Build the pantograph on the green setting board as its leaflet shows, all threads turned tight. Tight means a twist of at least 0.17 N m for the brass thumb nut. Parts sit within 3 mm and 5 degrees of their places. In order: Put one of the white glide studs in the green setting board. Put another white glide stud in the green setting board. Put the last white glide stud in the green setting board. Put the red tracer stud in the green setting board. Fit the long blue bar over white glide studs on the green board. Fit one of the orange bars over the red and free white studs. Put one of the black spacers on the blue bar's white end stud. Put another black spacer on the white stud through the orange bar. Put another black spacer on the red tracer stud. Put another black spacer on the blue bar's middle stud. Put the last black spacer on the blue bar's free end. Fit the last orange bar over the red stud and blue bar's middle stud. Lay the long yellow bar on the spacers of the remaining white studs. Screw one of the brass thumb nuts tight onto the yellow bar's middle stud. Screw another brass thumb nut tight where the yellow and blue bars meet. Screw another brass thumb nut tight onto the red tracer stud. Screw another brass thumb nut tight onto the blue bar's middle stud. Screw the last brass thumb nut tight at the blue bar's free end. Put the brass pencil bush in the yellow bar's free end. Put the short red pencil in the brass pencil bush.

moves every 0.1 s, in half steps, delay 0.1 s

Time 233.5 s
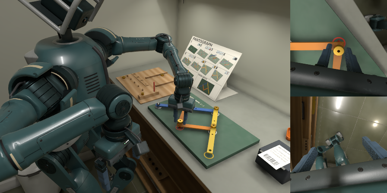C531 R483612344500600501443500418110e422566300 L537655446500600500407500536033e521582518

L500498500500386500500
L500500500500386500500
L500500500500386500500e500504500
L500500500500384500500
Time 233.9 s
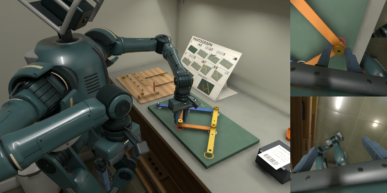C531 R483612344500600501443500418110e422566300 L537655446500600500413500451033e520583518

L500500500500384500500
L500500500500384500500
L500500500498384500500e498506502
L500500500500386500500
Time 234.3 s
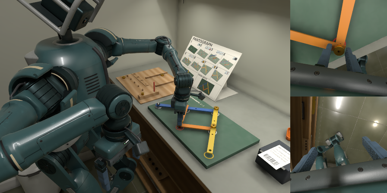C531 R483612344500600501443500418110e422566300 L537655446500600500482500402033e520585518

L500502500500382500500
L500502500500382500500
L500500500500384500500e497508504
L500498500500386500500
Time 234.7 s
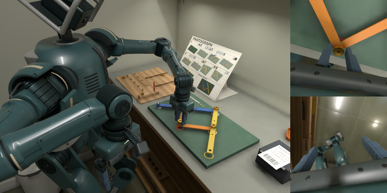C531 R483612344500600501443500418110e422566300 L537655446500600500565500424033e520587519

L500500500500392500466
L500502500500432500500
L500500500500476500500
hold
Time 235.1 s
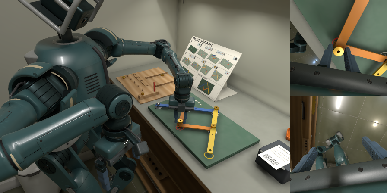C531 R483612344500600501443500418110e422566300 L537655446500600500599500485024e519589519

L500500500500508500500
L500500500500548500500e502490502
L500500500500592500500
L500500500500612500500e502488500
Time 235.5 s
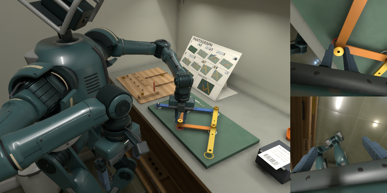C531 R483612344500600501443500418110e422566300 L537655446500600500596500472023e519588519

L500498500500616500500
L500500500500616500500e502488500
L500500500500616500500
L500500500500618500500e502488500
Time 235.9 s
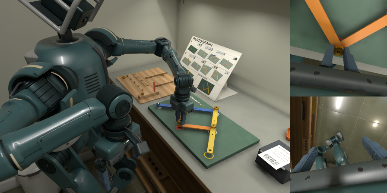C531 R483612344500600501443500418110e422566300 L537655446500600500541500409023e520586519

L500500500500616500500
L500500500500614500500
L500500500500616500500e502490498
L500500502500616500500
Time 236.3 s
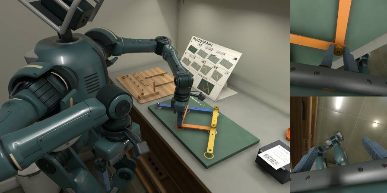C531 R483612344500600501443500418110e422566300 L537655446500600499456499410023e520584518

L500500502500618498500e502486498
L500500502500616498500
L500500502502616500500
L500500502502616500500
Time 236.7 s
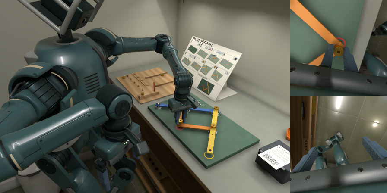C531 R483612344500600501443500418110e422566300 L537655446500600499401500488023e521582518

L500500502500618498500e503488494
L502500502500616498500
L502500502502616500500
L502500500502614500500
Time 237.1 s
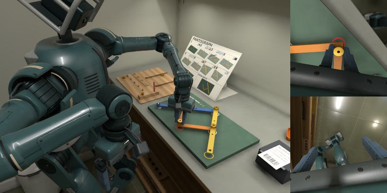C531 R483612344500600501443500418110e422566300 L537655446500600499421501561023e521580518

L502500500500616498500e503488496
L502500500498614498500
L502500500500616500500
L502500500500616500500
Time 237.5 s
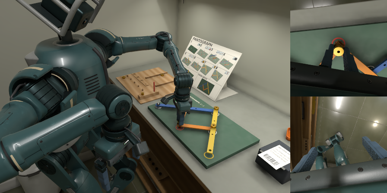C531 R483612344500600501443500418110e422567300 L537655446500600500507500600023e521579517

L502500500500614498500e500492500
L500500500498614498500
L500500500500608500500
L502500500500568500500e500494500
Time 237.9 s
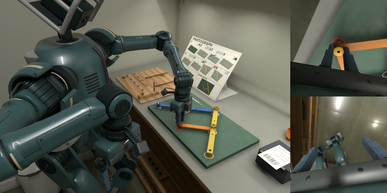C531 R483612344500600500443500418110e422566300 L537655446500600500574500567023e521578517

Re500502500 L500498500500524500500
Le500498500
hold
hold
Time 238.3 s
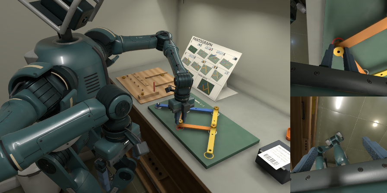C531 R483612344500600501443500418110e422566300 L537655446500600500591500542023e521578517

L500500500500500500510
hold
hold
hold
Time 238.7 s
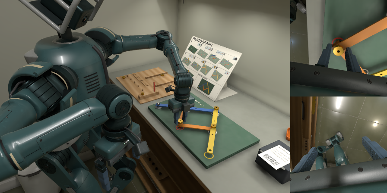C531 R483612344500600501443500418110e422565300 L537655446500600500591500542033e521577517

L500500500500496500500
L500502500500460500500
L500502500500414500500e500502502
L500500500500392500500
